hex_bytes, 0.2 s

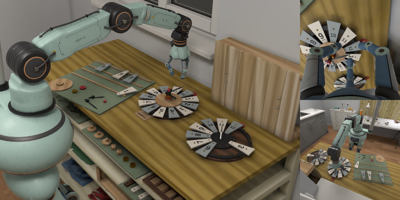R 138 856 1682, 2 100 4, 98 -1 -18, 50, tips 0 -33 147, 29 16 146, -29 17 147. Base. Camera 974, 0 51 86, 100 0 0

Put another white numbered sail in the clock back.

800800800800800800A66800800800800800800800800800800859805
